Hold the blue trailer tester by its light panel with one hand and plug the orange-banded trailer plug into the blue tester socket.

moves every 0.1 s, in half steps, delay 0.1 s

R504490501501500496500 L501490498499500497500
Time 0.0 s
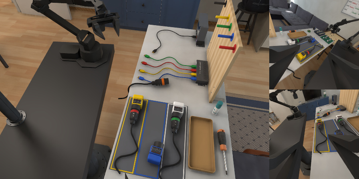C551 R484657291502536593600499498066 L474628427539541417410496456066

R508494507501492492500 L507492498501504496500
R515498516498478482500 L518498498505510493500
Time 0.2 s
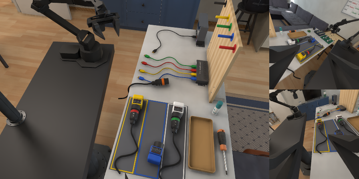C551 R484657291502536593600499498066 L474629427539541417410497456066

R525504531497458469500 L534512500513520488500
R532510544495440457500 L552526503522530483500
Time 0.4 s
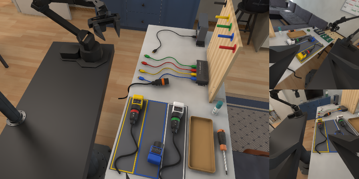C551 R485658292499537593600495503066 L475630427536543417409499460066

R538516551491426450500 L566542502532542478500
R543518555491420445500 L573554500539550476500
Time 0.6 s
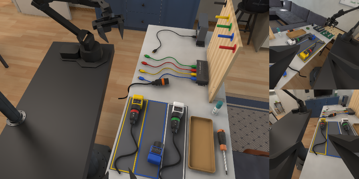C551 R487659295488540591597484520066 L479634427531547417405507469066

R543520555492418443500 L575562499542556475500
R543522555492418443500 L573566500544558474500
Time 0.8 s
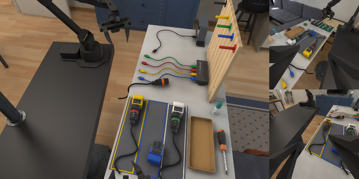C551 R491661299474545585586471541066 L484639427522555419402516484066

R542524552492418443500 L571568499545560472500
R543524551490418443500 L572566497546560470500
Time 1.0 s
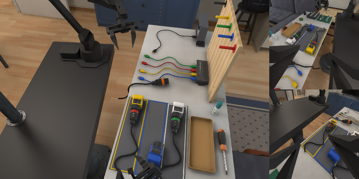C551 R494664303463552577570461560066 L490645428513564424403523502066

R544524547490418443500 L572564496544560470500
R542524546490418443500 L574564498544560470500
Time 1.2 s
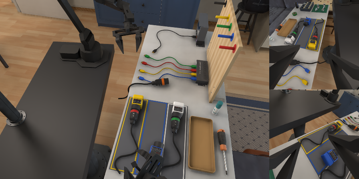C551 R497667307455560566548454575066 L495652428506572431407528522066

R543526544492418443500 L573564500546560470500
R542524546492418441500 L573566500546560468500
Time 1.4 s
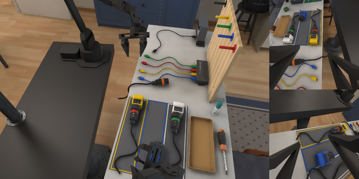C551 R500670310451569554522451584066 L500658428501580440414531541066

R543524544492418441500 L571566499546560468500
R543522544491418441500 L571564499546562468500
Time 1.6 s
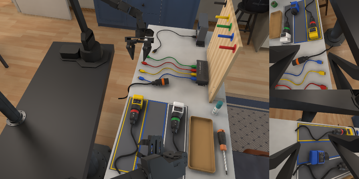C551 R504674313452577541495451587066 L505664428498587451425530558066

R544522542491420441500 L568562500544562468500
R544522542491420441500 L568562500544562468500
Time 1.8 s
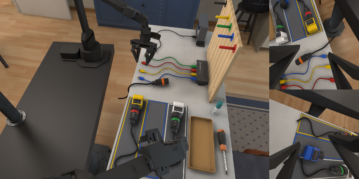C551 R507677316456586528468456584066 L510670429497593464438527574066

R546522543492420441500 L566562500544560468500
R546522543492420441500 L565562497544560468500
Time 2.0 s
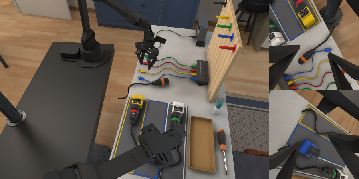C551 R510680319465592516444465575066 L515676430499597476453521586066

R541512539492426441500 L559556497542558469500
R536496535495432445500 L553548497539554472500
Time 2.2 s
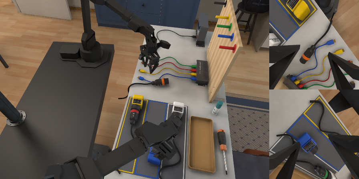C551 R513683321476597507424477561066 L519682430503599489468511594066

R528486528496446454500 L545536496531544475500
R520478520499458463500 L538524495522534481500
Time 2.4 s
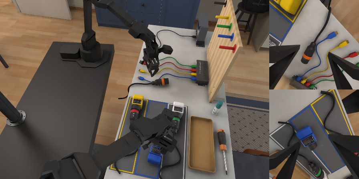C551 R515686324488599502412489545066 L522687430508600498484503599066

R516468515502472473500 L531510492514522486500
R513464511 L523500491508514490500
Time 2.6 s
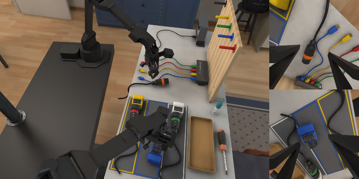C551 R517687325496600499407496536066 L524690431512599504492497600066

hold
hold
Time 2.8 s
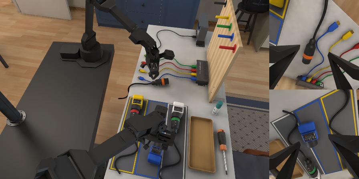C551 R517687325499600499405499532066 L525691431514599506495494600066

hold
R506464507 L512488490498504495492
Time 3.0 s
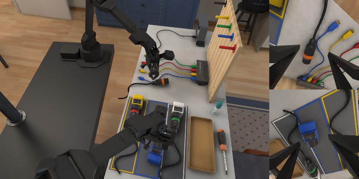C551 R517687325499600499405499532066 L525692431514599507496494600066

R515482501504496495500 L520496486498506493500
R526504493505496498500 L532506484500508494500
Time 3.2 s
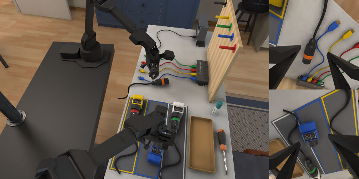C551 R517687325499600499405500532066 L526692431514599507496494600058

R535528488504496500500 L542520486500508494500
R541548483504498500500 L549532489502508494500
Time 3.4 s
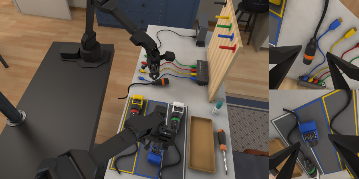C551 R518689325499600499404499529066 L527693430515599507498493600058

R535556486503498499500 L550544493500506494500
R523558496503498499500 L548550497500506494500
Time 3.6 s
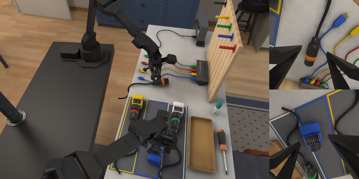C551 R520694323497600499404498529066 L530697429515599508500492600058

R509552510503498499500 L540546500
R502542518503498499500 L536536501
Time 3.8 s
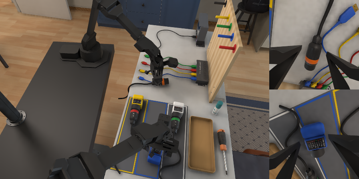C551 R522699322497600499404497528066 L532701429515599508501492600058

R497528518 L530522501
R495516518 L526510499
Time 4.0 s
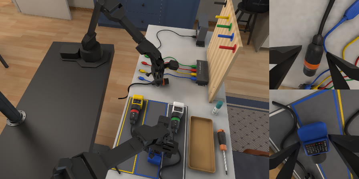C551 R522705323496600499404497528066 L534707430516598508502491600058

hold
hold
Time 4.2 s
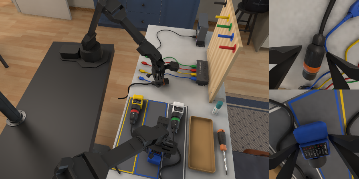C551 R522707324496600499404497528066 L534708430516598508502492600058

R501490509
R501488509501500498460 L518486498498500495460
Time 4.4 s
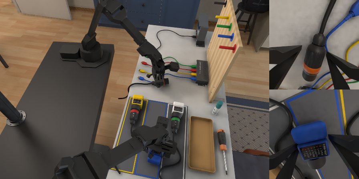C551 R521707324496600499404497528066 L535709430516598508502492600058

R501488509501500498460 L516486498498500495460
R501488509503500497460 L516486498498500495460
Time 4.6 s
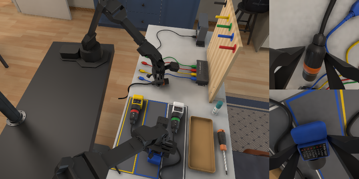C551 R521707324496600498404497528053 L535709430516598508502492600038

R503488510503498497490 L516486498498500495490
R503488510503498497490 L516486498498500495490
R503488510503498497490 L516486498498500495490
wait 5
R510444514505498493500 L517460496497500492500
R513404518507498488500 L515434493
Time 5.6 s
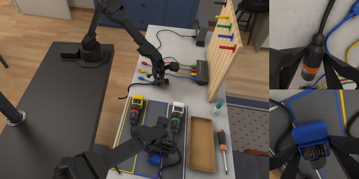C551 R521707324496600499404497528053 L535709430516598508502492600037

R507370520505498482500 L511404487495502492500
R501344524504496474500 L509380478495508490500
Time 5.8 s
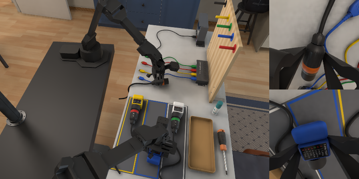C551 R521705323495600497404496528053 L534707430515598509502491600037

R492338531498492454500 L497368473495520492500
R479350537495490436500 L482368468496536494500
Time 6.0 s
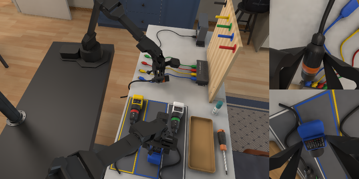C551 R521696324501600497404502527054 L534700430516598508504491600037

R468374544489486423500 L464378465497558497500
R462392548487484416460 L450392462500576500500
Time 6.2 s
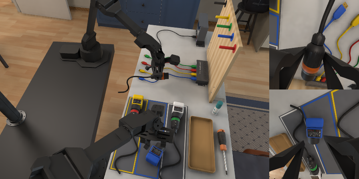C551 R520687326518598493405519526043 L532692428515599507515491598037

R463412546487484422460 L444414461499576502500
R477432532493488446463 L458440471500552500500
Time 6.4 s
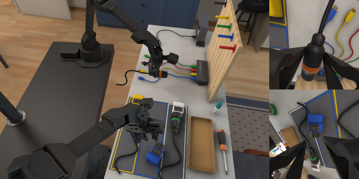C551 R516681329538592489411540521022 L528685426515599504536491593037

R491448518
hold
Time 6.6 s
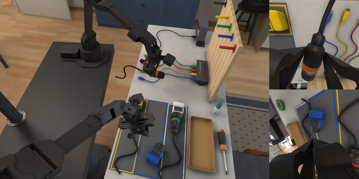C551 R513679333551585488416552516000 L524683423514599503550491586037

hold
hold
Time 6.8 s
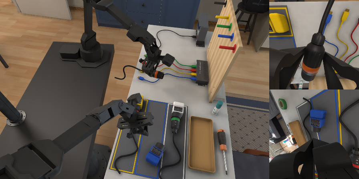C551 R513679332552584487417554515000 L524683423514599503551491586037

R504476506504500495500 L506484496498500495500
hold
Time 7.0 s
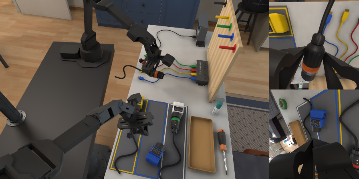C551 R514679332553584487417554514000 L524683423514599503551491586037

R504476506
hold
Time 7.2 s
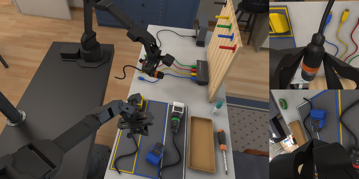C551 R514679332553584487417554514000 L524683423514599503551490586037

hold
R510486497509506505540
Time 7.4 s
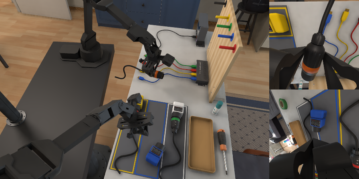C551 R514679332553584487417554514000 L524683423514599503551490586037

R518496487511512517540
R530504473516522532540
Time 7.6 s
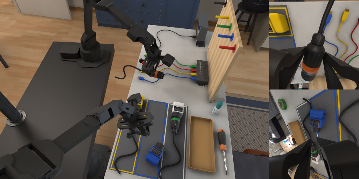C551 R513679332551585488416552516028 L524683423514599503551490586037

R539508459520530542526
R540508457524534548500
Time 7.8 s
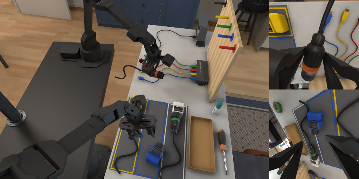C551 R514681330541590487412543521065 L524683423514599503551490586037

R536506462526536550500
R529504470524532548500
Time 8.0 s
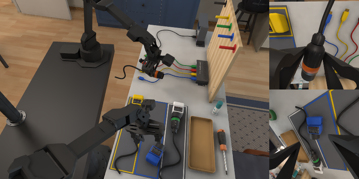C551 R517683326527596489410529532066 L524683423514599503551490586037

R523500479522528543500
R518494486518522532500
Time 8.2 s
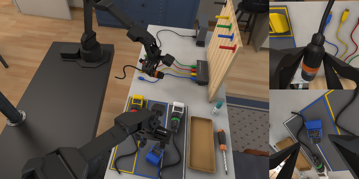C551 R519685324515598492410517540066 L524683423514599503551490586037

R514490492515516523500
hold
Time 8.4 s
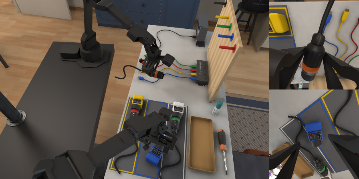C551 R520686322502600496412503548066 L524683423514599503551490586037

hold
hold
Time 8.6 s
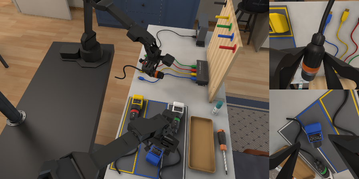C551 R520687321497600498413499550066 L524683423514599503551490586037

hold
hold
R506498500504502500500
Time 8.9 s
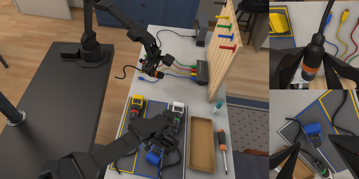C551 R520687322497600498413498550066 L524683423514599503551490586037

R504518501504502501500
R506538502504504501500
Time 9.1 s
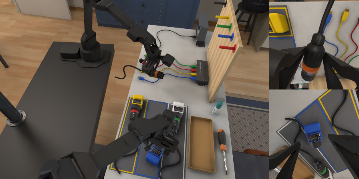C551 R520687322496600499414497550066 L524683423514599503551490586037

R505552504504504501500
R505558510504504501500
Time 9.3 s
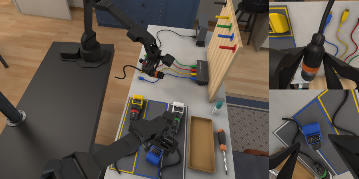C551 R519692322495600499414496551066 L524683423514599503551490586037

R502558516
R502552516503502499500
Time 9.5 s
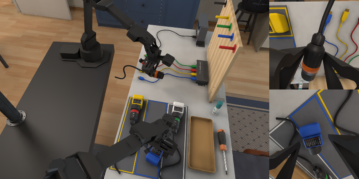C551 R519697323494600500414495551066 L524683423514599503551490586037

R503540514
R501526513
